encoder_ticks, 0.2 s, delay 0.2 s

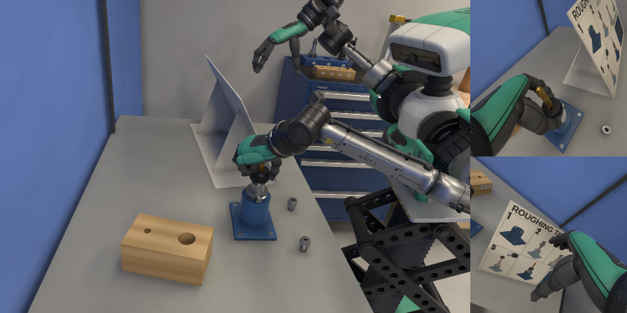R joints 129 36 -77 102 -93 93 -124, 493 -49 1151, 1 0 -100, 98 21 1, 96, tips 15 -12 123, 21 106 124, 4 106 125, -13 107 122, -28 104 102. L joints 136 77 -113 106 115 -60 9, 515 259 1000, -15 -33 -93, -93 38 2, 37, tips 17 -17 124, 24 -69 125, 7 -69 125, -10 -43 56, -22 -42 51. Torso joints 177. Base. Camera 552 892 1392, 3 -87 -50, -99 -9 11
3516,2453,1177,3214,989,3101,638,96,15,-12,123,21,106,124,4,106,125,-13,107,122,-28,104,102,3599,2927,757,3249,3361,1371,2155,37,17,-17,124,24,-69,125,7,-69,125,-10,-43,56,-22,-42,51,177,0,0,2048

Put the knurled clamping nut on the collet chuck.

3514,2451,1175,3212,987,3099,638,96,15,-12,123,21,106,124,4,106,125,-13,107,122,-28,104,102,3470,2706,806,2916,3667,1084,1544,22,14,-36,121,23,-60,123,6,-61,122,-11,-43,56,-22,-42,51,178,0,0,2048
